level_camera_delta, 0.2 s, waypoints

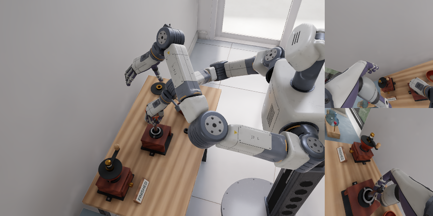R -99 1158 907, -4 100 -1, -95 -4 -31, 6, tips 15 35 124, 24 51 125, 5 61 125, -10 43 56, -22 42 51. L -110 787 829, 0 100 0, 100 0 -7, 96, tips 15 12 123, 21 -106 124, 4 -106 125, -13 -107 122, -28 -104 102. Base. Camera 1333, -4 76 65, 100 6 0

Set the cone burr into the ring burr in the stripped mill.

R500506500500500500494t498515495i499496499m500488494r500500500l500500500 L500500500 B500500500
